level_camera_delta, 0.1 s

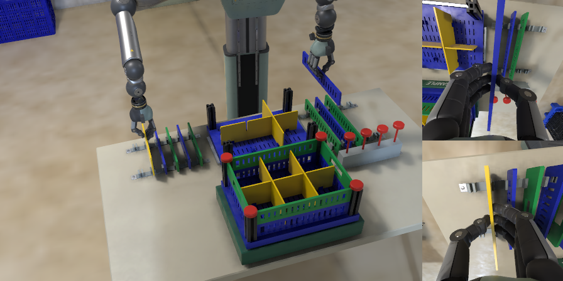R -345 1200 1467, 0 100 0, 97 0 26, 0, tips 0 -10 144, 23 7 147, 0 7 146, -23 7 146. L 380 1000 1568, 1 100 0, 97 -1 26, 2, tips 0 12 144, 23 -8 146, 0 -8 145, -23 -8 146. Base. Camera 1314, -4 65 76, 100 6 0

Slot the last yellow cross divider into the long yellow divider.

R509455502500500500500t500528482i500483492m500484492r500486493 L500499501500500500498t500474485i500515493m500518490r500516493 B500500500
